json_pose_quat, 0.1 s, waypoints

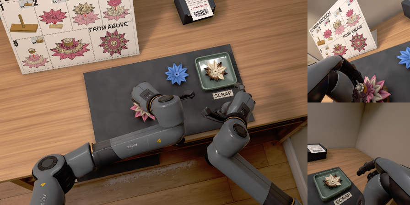R 510 -301 143, 43 11 -90, 60 -78 19, 58, tips 16 -4 124, 28 97 125, 6 44 75, -13 40 66. L 553 -50 93, 3 2 -100, -83 -56 -4, 19, tips 16 -28 124, 25 -64 125, 6 -63 124, -13 -41 60. Camera 128 -9 1280, 33 -5 -94, -12 -99 1
{"right": {"position": [0.510, -0.301, 0.143], "rotation": [0.020, 0.915, 0.333, 0.225], "gripper": 0.058, "thumb": [0.016, -0.004, 0.124], "index": [0.028, 0.097, 0.125], "middle": [0.006, 0.044, 0.075], "ring": [-0.013, 0.040, 0.066]}, "left": {"position": [0.553, -0.050, 0.093], "rotation": [0.018, -0.884, 0.467, -0.008], "gripper": 0.019, "thumb": [0.016, -0.028, 0.124], "index": [0.025, -0.064, 0.125], "middle": [0.006, -0.063, 0.124], "ring": [-0.013, -0.041, 0.060]}}

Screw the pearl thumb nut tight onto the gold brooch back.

{"right": {"thumb": [0.017, -0.004, 0.124], "index": [0.028, 0.096, 0.125]}, "left": {"position": [0.552, -0.049, 0.083], "gripper": 0.004, "thumb": [0.016, -0.031, 0.123], "index": [0.025, -0.062, 0.124], "middle": [0.006, -0.061, 0.123]}}
